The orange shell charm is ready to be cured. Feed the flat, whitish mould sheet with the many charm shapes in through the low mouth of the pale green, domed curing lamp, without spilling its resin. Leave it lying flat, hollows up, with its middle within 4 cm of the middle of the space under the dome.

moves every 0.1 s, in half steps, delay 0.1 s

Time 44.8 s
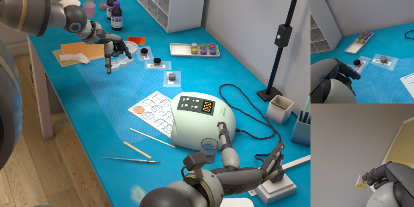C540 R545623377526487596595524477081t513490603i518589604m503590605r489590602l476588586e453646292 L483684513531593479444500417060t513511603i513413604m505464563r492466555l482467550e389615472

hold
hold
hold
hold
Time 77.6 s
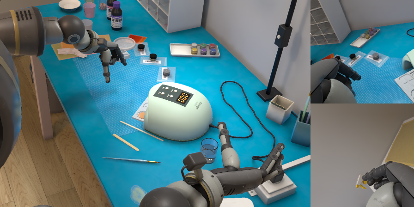C540 R545623377526487596595524477081t513490603i518589604m503590605r489590602l476588586e453646292 L481684503534593484457500410059t512511603i512414605m505464562r491467555l482467550e386629455

hold
hold
hold
hold
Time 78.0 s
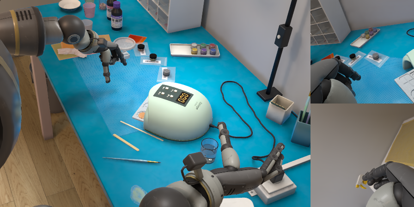C540 R545623377526487596595524477081t513490603i518589604m503590605r489590602l476588586e453646292 L481684503534593484457500410059t512511603i512414605m505464562r491467555l482467550e386629455

hold
hold
hold
hold
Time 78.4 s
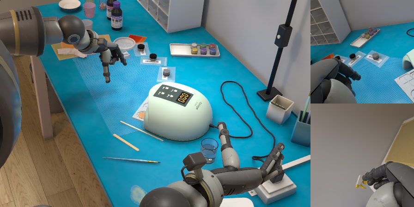C540 R545623377526488596595524477081t513490603i518589604m503590605r489590602l476588586e453646292 L481684503534593484457500410059t512511603i512414605m505464562r491467555l482467550e386629455

hold
hold
hold
hold
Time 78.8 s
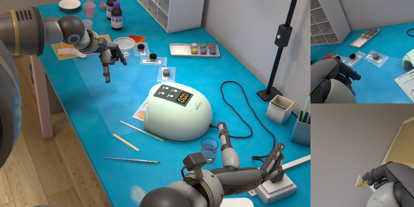C540 R545623377526488596595524477081t513490603i518589604m503590605r489590602l476588586e453646292 L481684503534593484457500410059t512511603i512413605m505464562r491467555l482467550e386629455

hold
hold
hold
hold
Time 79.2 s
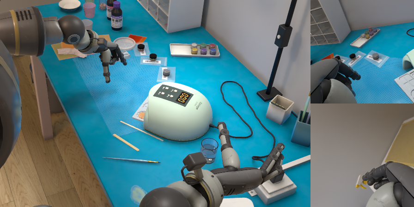C540 R545623377526488596595524477081t513490603i518589604m503590605r489590602l476588586e453646292 L481684503534593484457500410059t512511603i512413605m505464562r491467555l482467550e386629455

hold
hold
hold
hold
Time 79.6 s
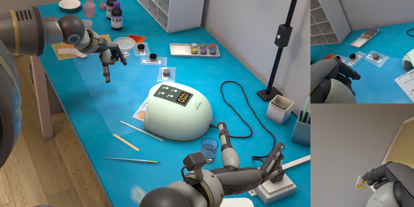C540 R545623377526488596595524477081t513490603i518589604m503590605r489590602l476588586e453646292 L481684503534593484457500410059t512511603i512413604m505464562r491467555l482467550e386629455

hold
hold
hold
hold
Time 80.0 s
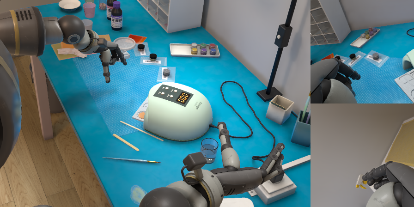C540 R545623377526488596595524477081t513490603i518589604m503590605r489590602l476588586e453646292 L481684503534593484457500410060t512511603i512413604m505464562r491467555l482467550e386629455

done
